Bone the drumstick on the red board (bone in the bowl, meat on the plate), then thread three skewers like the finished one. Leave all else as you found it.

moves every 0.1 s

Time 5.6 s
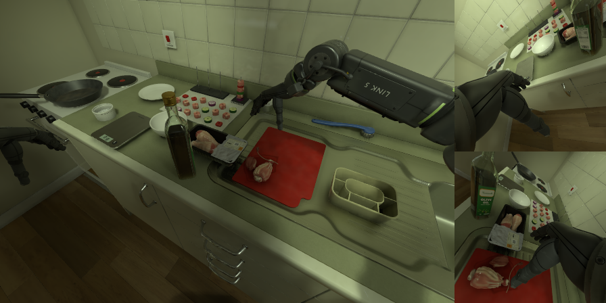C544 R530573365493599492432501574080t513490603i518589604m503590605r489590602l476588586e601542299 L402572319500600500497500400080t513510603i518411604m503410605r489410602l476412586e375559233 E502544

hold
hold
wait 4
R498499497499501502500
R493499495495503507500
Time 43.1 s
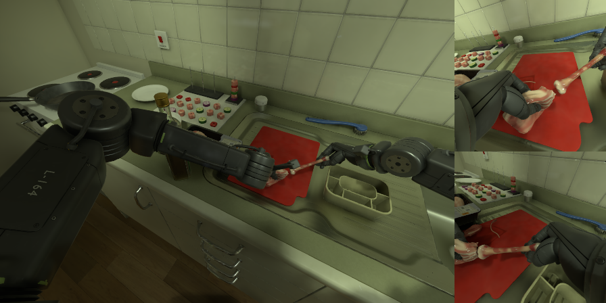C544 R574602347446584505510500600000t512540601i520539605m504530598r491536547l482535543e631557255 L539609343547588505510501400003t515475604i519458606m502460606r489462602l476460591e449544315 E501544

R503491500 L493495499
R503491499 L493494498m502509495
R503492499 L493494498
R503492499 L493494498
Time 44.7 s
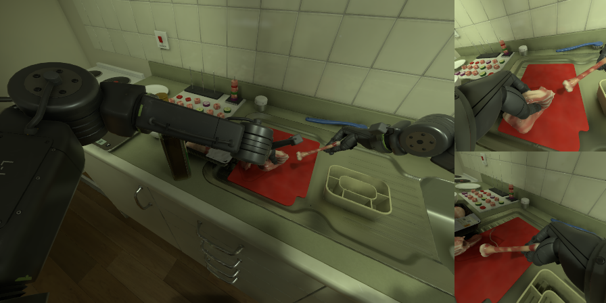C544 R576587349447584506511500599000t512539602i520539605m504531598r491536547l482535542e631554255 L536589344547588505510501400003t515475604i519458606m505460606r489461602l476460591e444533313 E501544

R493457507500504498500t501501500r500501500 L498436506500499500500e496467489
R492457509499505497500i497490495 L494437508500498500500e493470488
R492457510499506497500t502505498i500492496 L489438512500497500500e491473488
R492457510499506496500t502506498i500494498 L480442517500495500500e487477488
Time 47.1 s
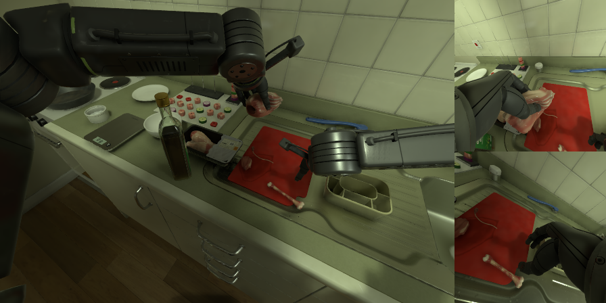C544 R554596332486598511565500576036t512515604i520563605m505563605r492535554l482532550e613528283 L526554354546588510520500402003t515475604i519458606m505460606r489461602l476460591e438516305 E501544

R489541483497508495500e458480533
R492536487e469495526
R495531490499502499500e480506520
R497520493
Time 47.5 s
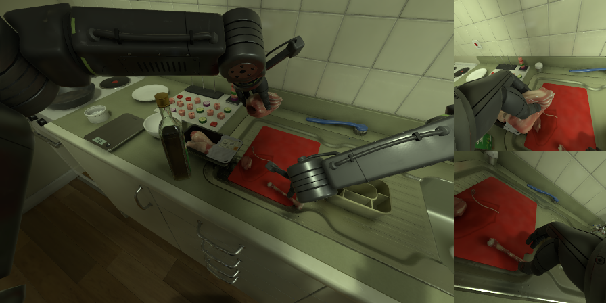C544 R551609328490599510569500572036t512515604i520564606m505563605r492534555l482532550e601524293 L526554354546588510520500402003t515475604i519458606m505460606r489461602l476460591e438516305 E501544

R498510496
hold
hold
hold
R500507500t501505501i500494500m500496501
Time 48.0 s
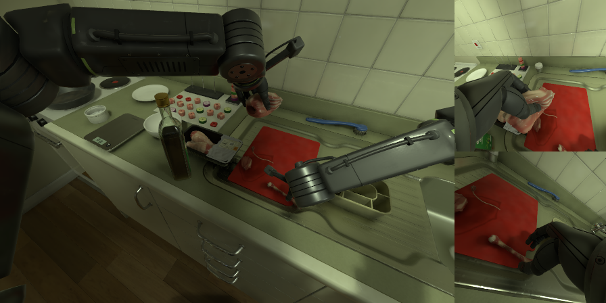C544 R551611327490599510569500572036t512515604i520564606m505563605r492534555l482532550e600525294 L526554354546588510520500402003t515475604i519458606m505460606r489461602l476460591e438516305 E501544

R500516501
R500521500i500494500m500495500
R500520500t500505500i500494500m500494500
R499514499t500506500i500494500m500494500
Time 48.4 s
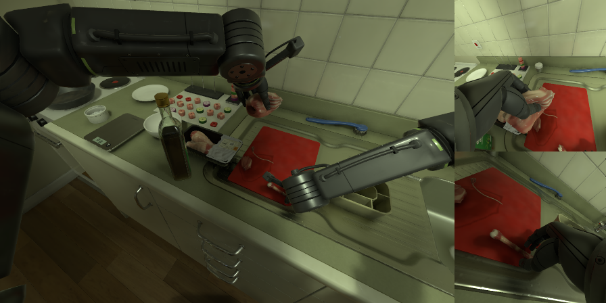C544 R551617328490599510569500572023t513521605i520555606m505557606r492534555l482532550e599529297 L526554354546588510520500402003t515475604i519458606m505460606r489461602l476460591e437516305 E501544

R499508499t500506500i500494500m500494500
Rt500505500i500494500m500494500
R499500498t500506500i500494500m500494500
Rt500506500i500493500m500495500
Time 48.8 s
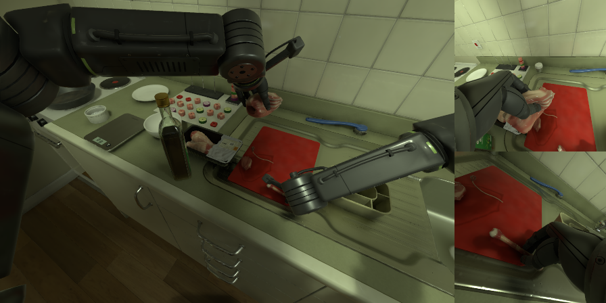C544 R551619328490599510569500572010t513527605i520549606m505550605r492534555l482532550e599531298 L526554354546588510520500402003t515475604i519458606m505460606r489461602l476460591e438516305 E501544

Rt500506500i500493500m500495500
Rt500502499i500498499m500495500
Rt500504499i499496499m500499500
Rt501515495i498492497m500496497r500500499l501501499
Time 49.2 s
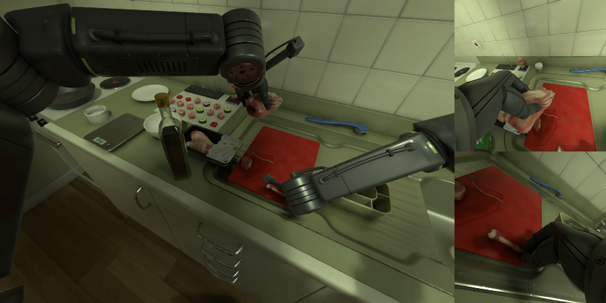C544 R551618328490599510569500572006t513528605i520546606m505547606r492534555l482532550e599531297 L526554354546588510520500402003t515475604i519458606m505460606r489461602l476460591e438516305 E501544

Rt502525490i497488495m499492495r500500497l501500498
Rt503530486i496484493m499488493
Rm499489494l501500498
R500500499r500500498l501500498
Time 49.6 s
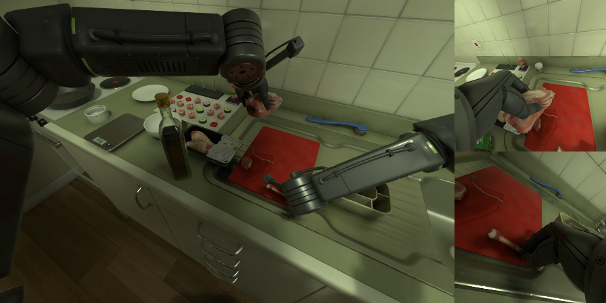C544 R551618328490599510569500572003t513530605i521545606m505546605r492534552l483533547e599531298 L526554354546588510520500402003t515475604i519458606m505460606r489461602l476460591e438516305 E501544

R500499500r500500498
R501489502r500500498l500500498e500490496
R503476505
R504466507t505528487r500500498l500500498
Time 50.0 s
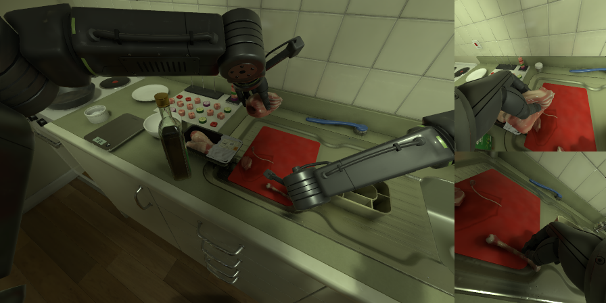C544 R551615328490599510569500572000t512540602i520540604m504543603r492534550l482533546e599528296 L526554354546588510520500402003t515475604i519458606m505460606r489461602l476460591e438516304 E501544

R504462507t504518490m500492496r500500498l500501498
R504463507t503516491r500501498
R504466506
R502477504t503516491r500501499l500501499
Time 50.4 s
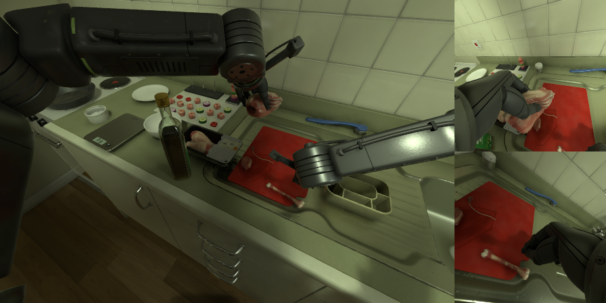C544 R553602332489599510569500572000t512541601i520539604m505543603r492534548l482534544e603522290 L526554354546588510520500402003t515475604i519458606m505460606r489461602l476460591e437516305 E501544

Rt503517491r500501499
hold
Rt502510496i497494498m500495498r500501498l500501499
Rt501501500i499498499m500499500l500501498
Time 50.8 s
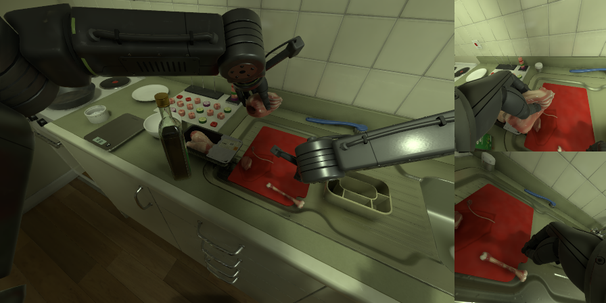C544 R553600332490599510569500572000t512540602i520541605m505543604r492535547l482535542e604520288 L526554354546588510520500402003t515475604i519458606m505460606r489461602l476460591e438516305 E501544

Rt501496501i500500501m500502501r499501499l500501499
Rt501498500m500501501r499500501l500500501
Rt501498500i501503501
Rt500489503i502513503m499495494
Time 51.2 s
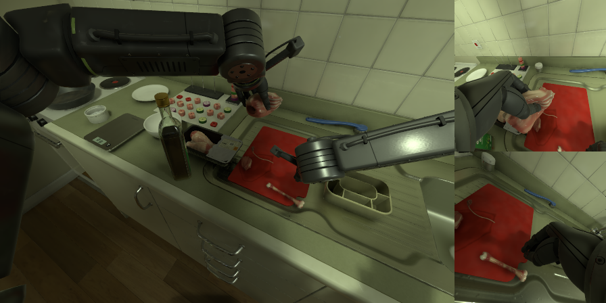C544 R553600332490599510569500572000t512536603i521543606m505544605r491535547l481535543e604520288 L526554354546588510520500402003t515475604i519458606m505460606r489461602l476460591e437516305 E501544

Rt499474504i500528503m499489480r500499502l501499502
Rt500460501i495540499m500491466r500499505l501498502
Rt501465498i494533497m501498467l501498505
Rt501477497i495522496m501502480l500499503
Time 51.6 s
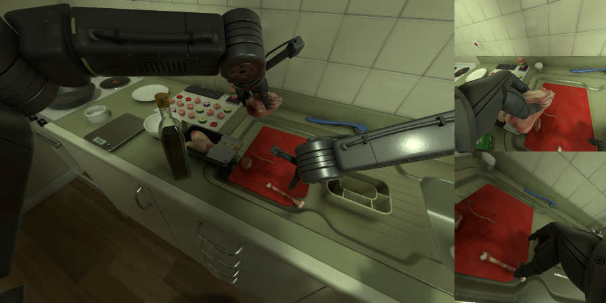C544 R553600332490599510569500572047t513498605i517581607m505535568r491534552l482533547e604520288 L526554354546588510520500402003t515475604i519458606m505460606r489461602l476460591e438516305 E501544

Rt500488498i495511497r500500502
Rm500501497r500500502l500500501
Rm500501498l500500501
Rt500501500i499498500r500500503l501500503
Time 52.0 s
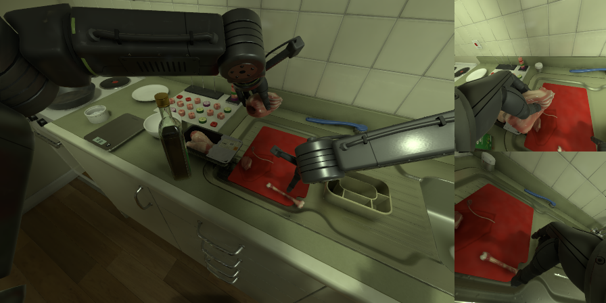C544 R553600332490599510569500572059t512490603i513587605m505536563r491534554l482533548e604520288 L526554354546588510520500402003t515475604i519458606m505460606r489461602l476460591e437516305 E501544

R499501499499500499500t500507501i499493498
R498503499499499499500t501510498i500488491e494498504
R497506498499498498500t500513493i500490489
R496507498499497498500t500513487i500490488
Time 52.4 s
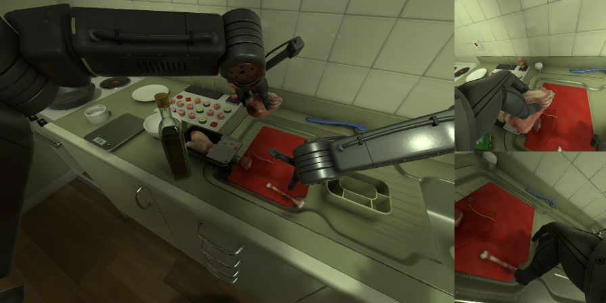C544 R553601332491599509568500573041t513501602i513573598m505537563r491534556l482533550e603520289 L526554354546588510520500402003t515475604i519458606m505460606r489461602l476460591e437516305 E501544

R496509497498497498500t500510489i501490494
R496510498498497498500t500511493i501489497
R495512497498497498500t501510497i501491499
R495513497498497498500
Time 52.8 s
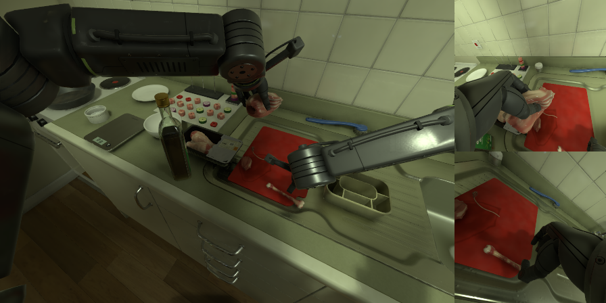C544 R552606331493600506565500576020t513516591i514560592m505537563r491534556l482533550e601521292 L526554354546588510520500402003t515475604i519458606m505460606r489461602l476460591e437516305 E501544

R496512497498497498500t501503500i501496500
R496511498499497498500
R497510498i500498500
R497509498499499499500t500503500
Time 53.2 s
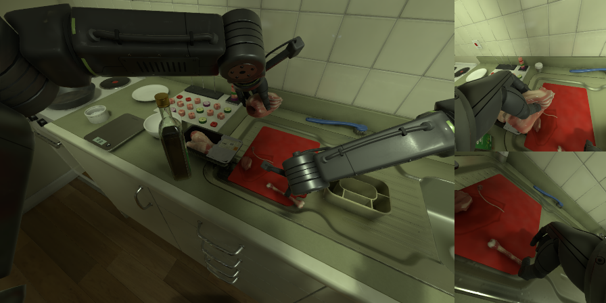C544 R551610331495600504563500578016t514518591i514557592m505537562r491534556l482533550e599523294 L526554354546588510520500402003t515475604i519458606m505460606r489461602l476460591e438516305 E501544

R498507497499499499500t500504500
R498506498t500502499i501497499r500499499
R499506498i500499500
R499506498t500502499i500497499
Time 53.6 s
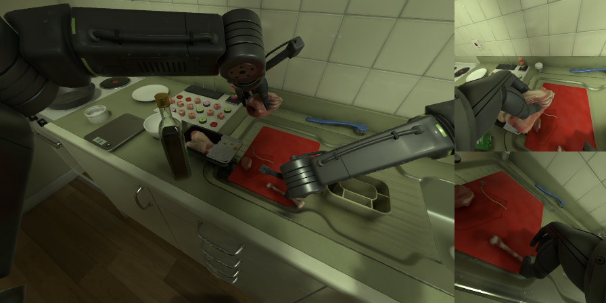C544 R550612330496600503562500578013t514521590i515556591m505536562r491534555l482533550e598525296 L526554354546588510520500402003t515475604i519458606m505460606r489461602l476460591e438516305 E501544

R499505498t500501500i499501500
R499504498i500501500
R499504498
R499503498
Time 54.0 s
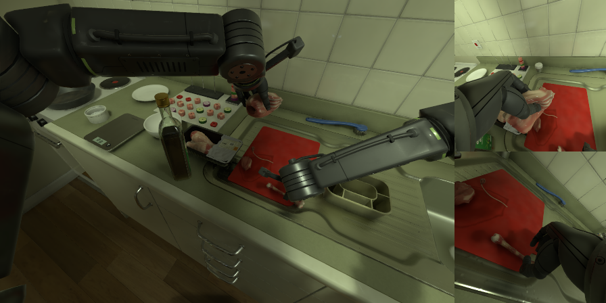C544 R550614330496600503562500578012t514522590i514556591m505536562r491533555l482533550e597526297 L526554354546588510520500402003t515475604i519458606m505460606r489461602l476460591e438516305 E501544

R499503498e496500502
R499503498
hold
R499501499
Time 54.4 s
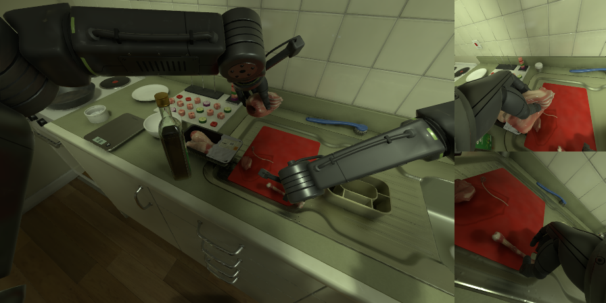C544 R550615330496600503562500578012t514522590i515556591m505536562r491533555l482533550e596526297 L526554354546588510520500402003t515475604i519458606m505460606r489461602l476460591e438516305 E501544

hold
hold
hold
R500504499
R500509498
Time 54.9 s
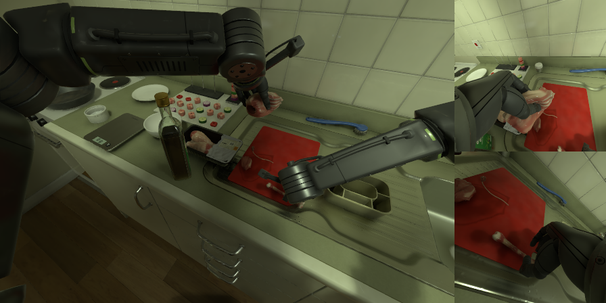C544 R550616330496600503562500578012t514522590i515556591m505536562r491533555l482533550e596526297 L526554354546588510520500402003t515475604i519458606m505460606r489461602l476460591e438516305 E501544

R500512498
R500513499
R500511499
R500508499
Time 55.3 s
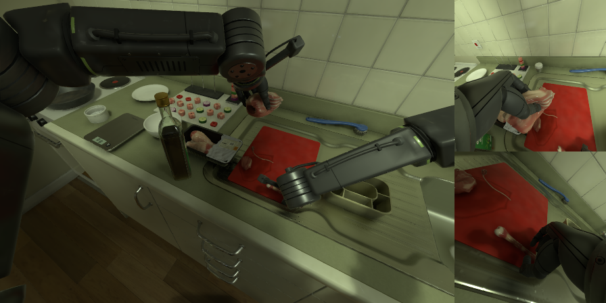C544 R550620330496600503562500578012t514522590i515556591m505536562r491533555l482533550e596530299 L526554354546588510520500402003t515475604i519458606m505460606r489461602l476460591e438516305 E501544

R499504499
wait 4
R500500499
hold
hold
R499500499
hold
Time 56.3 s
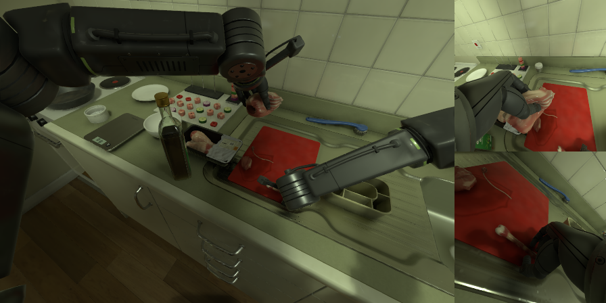C544 R550621330496600503562500578012t514522590i515556591m505536562r491533555l482533550e595531300 L526554354546588510520500402003t515475604i519458606m505460606r489461602l476460591e438516305 E501544

R499501499
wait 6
R500500499
hold
R500501499
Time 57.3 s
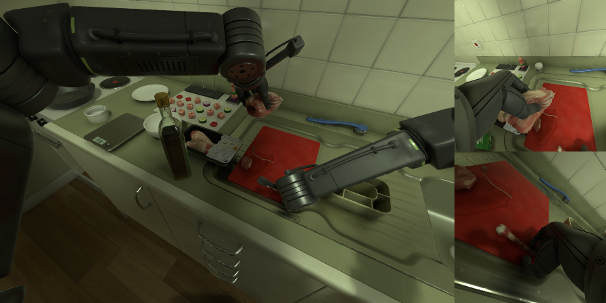C544 R550622330496600503562500578012t514522590i515556591m505536562r491533555l482533550e595531300 L526554354546588510520500402003t515475604i519458606m505460606r489461602l476460591e438516305 E501544

hold
hold
R499500499
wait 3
Ri499501501
hold
hold
Rt500505500i500496500
hold
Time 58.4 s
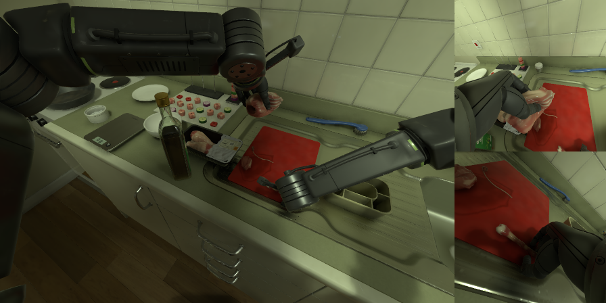C544 R550622330496600503562500578011t514523590i514556591m505536562r491533555l482533550e595532300 L526554354546588510520500402003t515475604i519458606m505460606r489461602l476460591e438516305 E501544

Ri501495500
Ri501496500
R499500498i500496500
Rt500501500i500496500
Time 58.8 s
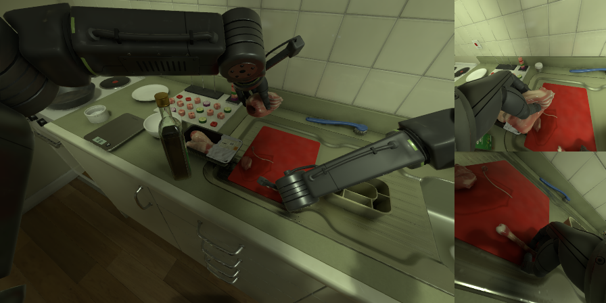C544 R550622330496600503562500578004t514527590i515551591m505536562r491533555l482533550e595532300 L526554354546588510520500402003t515475604i519458606m505460606r489461602l476460591e438516305 E501544

Rt500502500i500496500
Rt500503501i500496501
Rt500503500i500496500
R500501499t500501499i500499499l500500499
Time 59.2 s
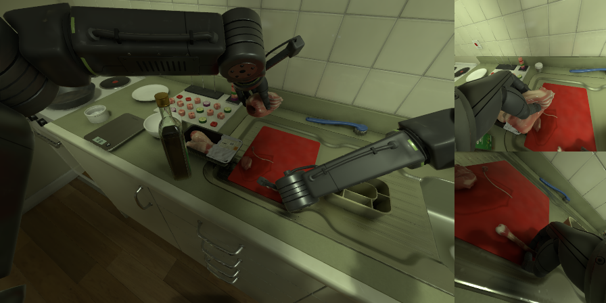C544 R550622330496600503562500578001t514529591i515547592m505536562r491533555l482533550e595532300 L526554354546588510520500402003t515475604i519458606m505460606r489461602l476460591e438516305 E501544

R500501499t501503498i501497498m500500497r500500498l500500498
hold
Rt501504499i501496499r500500497l501500498
Rm500500497l501500498
